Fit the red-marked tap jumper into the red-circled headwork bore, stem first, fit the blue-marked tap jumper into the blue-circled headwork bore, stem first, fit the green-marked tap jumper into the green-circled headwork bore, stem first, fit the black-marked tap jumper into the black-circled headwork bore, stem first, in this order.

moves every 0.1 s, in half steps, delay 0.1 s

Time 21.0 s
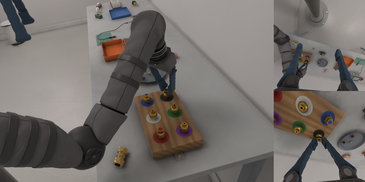C539 R510616388518597519428500569015e453597321 L416547384500600500469500595124e363487449

R500466500
R500462500e532476488
R500462500
R502466496
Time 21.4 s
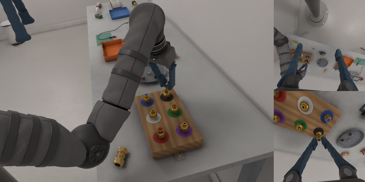C539 R510610388518597519428500569015e456594320 L416547384500600500469500595124e363487449

R504476476
R509484451
R514496425
R517504413
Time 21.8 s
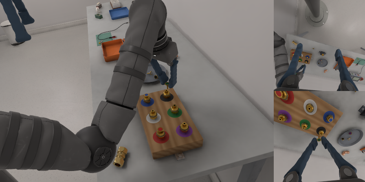C539 R511606383518597519428500569015e461592316 L416547384500600500469500595124e363487449

R515512417
R512518433
R507520459e494512464
R505518480e495508482
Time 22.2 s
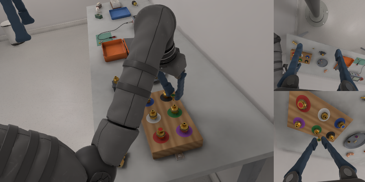C539 R514608369518597519428499569015e461594304 L416547384500600500469500595124e363487449

hold
hold
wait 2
R499504502
R499506502
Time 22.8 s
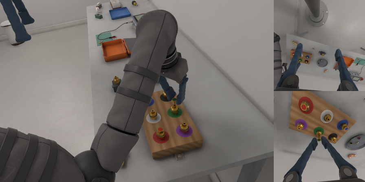C539 R514610368518597519428500569015e460595302 L416547384500600500469500595124e363487449

R499508502
R500508500
R500508500
R500510500
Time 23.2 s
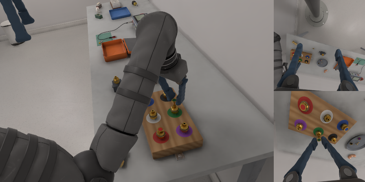C539 R514611368518597519428500569015e459596303 L416547384500600500469500595124e363487449

R500512500
R500512500
R500514500
R500516500
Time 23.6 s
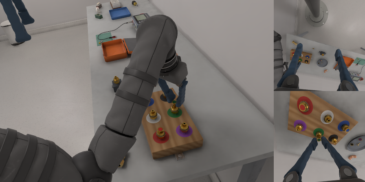C539 R514613368518597519428500569015e458597303 L416547384500600500469500595124e363487449

R500516500
R500514500
hold
R500504500
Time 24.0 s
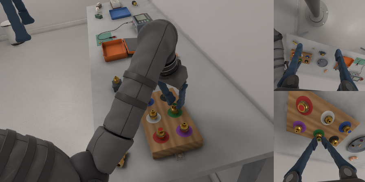C539 R514615368518597519428500569015e456599304 L416547384500600500469500595124e363487449

hold
hold
R500502500500500500512
hold
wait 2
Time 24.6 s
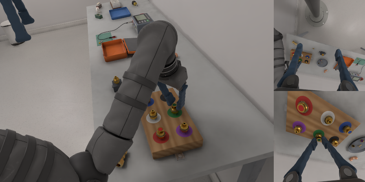C539 R514616368518597519428500569026e456599304 L416547384500600500469500595124e363487449

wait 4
R500492500500500500494
R500484500
R500474500
R500468504501496498500
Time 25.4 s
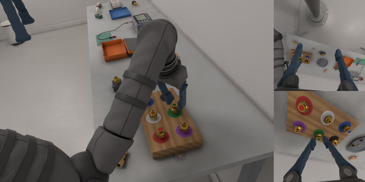C539 R514614368518597519428500569026e456599304 L416547384500600500469500595124e363487449

R498466525501484494500
R492470553501470487500
R486478581503460484500e495496546
R483486597502456481500e485500559
